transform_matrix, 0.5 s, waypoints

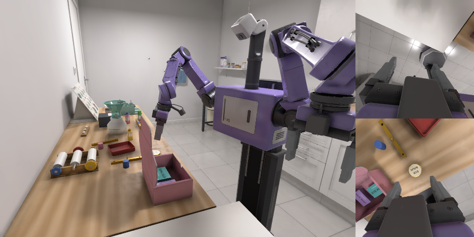R 454 -188 119, 16 -11 -98, -58 -82 0, 79. L 399 431 240, 0 0 -100, 0 -100 0, 94. Base. Camera 855 575 447, -53 -80 -28, -83 55 1
right matrix: 0.800 -0.576 0.164 0.454 -0.565 -0.817 -0.112 -0.188 0.199 -0.003 -0.980 0.119; gripper: 0.079
left matrix: 1.000 0.000 0.000 0.399 0.000 -1.000 -0.001 0.431 0.000 0.001 -1.000 0.240; gripper: 0.094
base: 0.000 0.000 0.000

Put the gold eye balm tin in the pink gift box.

right matrix: 0.801 -0.576 0.164 0.464 -0.565 -0.817 -0.113 -0.198 0.200 -0.002 -0.980 0.052
left matrix: 1.000 0.000 0.001 0.399 0.000 -1.000 0.000 0.430 0.001 0.000 -1.000 0.240
